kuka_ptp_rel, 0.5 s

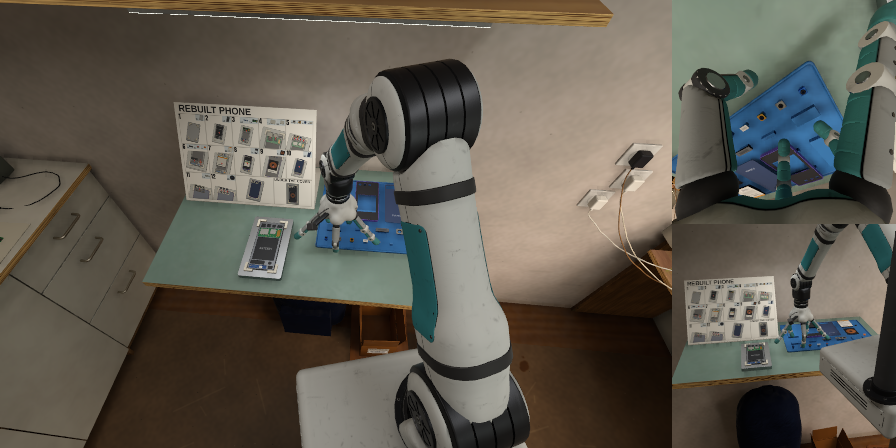R joints -8 36 108 0 36 23, 566 73 52, 0 0 -100, 97 -26 0, 90, tips 0 -59 147, 110 -36 132, 29 41 147, -30 41 147, -110 -35 132. Torso joints 818. Base. Camera 16 174 817, 60 -10 -80, -17 -99 0

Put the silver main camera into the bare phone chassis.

PTP_REL {A1 0.30, A2 -0.12, A3 0.22, A4 0.01, A5 -0.10, A6 -0.30}
GRIP(50.5)
SET_thumb({thumb_x 0.0, thumb_y 15.9, thumb_z -5.6})
SET_middle({middle_x -10.1, middle_y -13.7, middle_z -14.1})
SET_ring({ring_x 10.0, ring_y -14.0, ring_z -14.0})
